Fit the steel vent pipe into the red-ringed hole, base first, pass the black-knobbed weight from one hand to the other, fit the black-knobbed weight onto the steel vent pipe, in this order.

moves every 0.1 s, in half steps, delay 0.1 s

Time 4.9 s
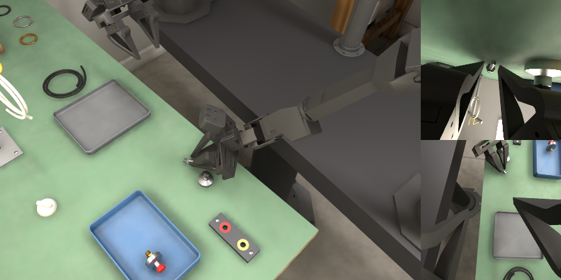C553 R465632410541580456453477415066 L488674365421562504498504400005

hold
hold
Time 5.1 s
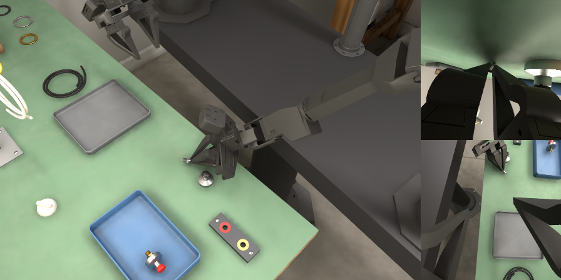C553 R465632410541580456453477415066 L488674365421562504498504400005

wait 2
L490478503
L492468502
L494448500504498505500
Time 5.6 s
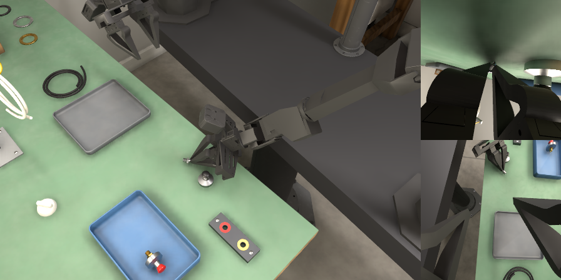C553 R465632410541580456453477415066 L488674365422562503498503400005

L495426497508494506500
L501404489517484507500
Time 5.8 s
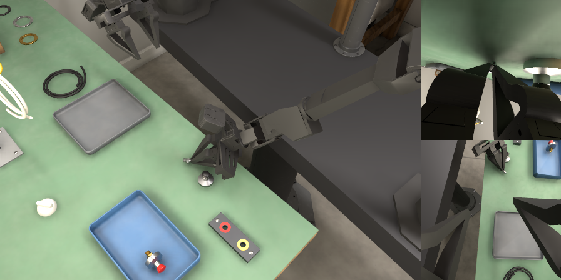C553 R465632410541580456453477415066 L488670365422562503499504400005

L509394476523472506500
L520398462532456503500
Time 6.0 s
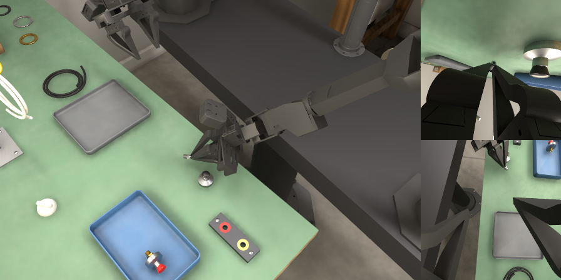C553 R465632410541580456453477415066 L489666364421562501504508400005

L525404452540444500500
L528410447547436498500
